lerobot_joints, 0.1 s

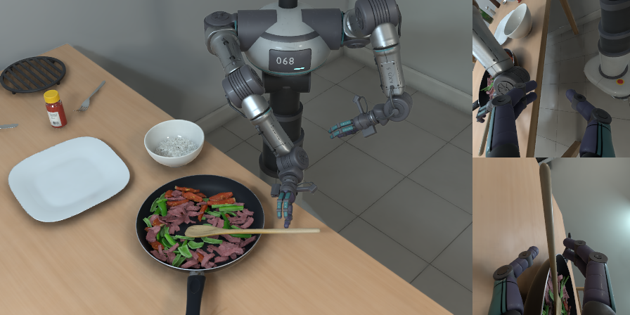R joints 90 -11 32 63 25 67 -28, 521 -32 69, 97 -17 -17, 13 -25 96, 28, tips 0 -20 96, 8 19 97, -8 19 97. L joints 133 -2 -15 110 -118 73 61, 290 111 131, -16 -77 -62, -56 59 -59, 32, tips 0 22 96, 8 -21 97, -8 -21 97. Torso joints 312. Camera 1419 -121 1053, -75 -2 -66, 0 100 -2
{"right_j1.pos": 89.8, "right_j2.pos": -11.4, "right_j3.pos": 31.9, "right_j4.pos": 62.6, "right_j5.pos": 25.1, "right_j6.pos": 67.5, "right_j7.pos": -27.9, "right_grip.pos": 33, "right_thumb_x.pos": 0.0, "right_thumb_y.pos": -20.2, "right_thumb_z.pos": 96.2, "right_index_x.pos": 7.6, "right_index_y.pos": 18.9, "right_index_z.pos": 97.0, "right_middle_x.pos": -7.6, "right_middle_y.pos": 18.9, "right_middle_z.pos": 97.0, "left_j1.pos": 133.1, "left_j2.pos": -1.7, "left_j3.pos": -15.4, "left_j4.pos": 110.3, "left_j5.pos": -117.6, "left_j6.pos": 73.1, "left_j7.pos": 60.8, "left_grip.pos": 39, "left_thumb_x.pos": 0.0, "left_thumb_y.pos": 22.4, "left_thumb_z.pos": 95.9, "left_index_x.pos": 7.6, "left_index_y.pos": -21.1, "left_index_z.pos": 96.6, "left_middle_x.pos": -7.6, "left_middle_y.pos": -21.1, "left_middle_z.pos": 96.6, "t1.pos": 311.7}

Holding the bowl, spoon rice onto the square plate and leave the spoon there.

{"right_j1.pos": 89.4, "right_j2.pos": -11.6, "right_j3.pos": 31.8, "right_j4.pos": 61.5, "right_j5.pos": 25.2, "right_j6.pos": 66.9, "right_j7.pos": -28.2, "right_grip.pos": 31, "right_thumb_x.pos": 0.0, "right_thumb_y.pos": -19.2, "right_thumb_z.pos": 96.2, "right_index_x.pos": 7.6, "right_index_y.pos": 17.9, "right_index_z.pos": 97.0, "right_middle_x.pos": -7.6, "right_middle_y.pos": 17.9, "right_middle_z.pos": 97.0, "left_j1.pos": 133.0, "left_j2.pos": -1.7, "left_j3.pos": -15.4, "left_j4.pos": 110.3, "left_j5.pos": -117.5, "left_j6.pos": 73.0, "left_j7.pos": 60.8, "left_grip.pos": 39, "left_thumb_x.pos": 0.0, "left_thumb_y.pos": 22.1, "left_thumb_z.pos": 95.8, "left_index_x.pos": 7.6, "left_index_y.pos": -21.5, "left_index_z.pos": 96.5, "left_middle_x.pos": -7.6, "left_middle_y.pos": -21.5, "left_middle_z.pos": 96.5, "t1.pos": 311.7}
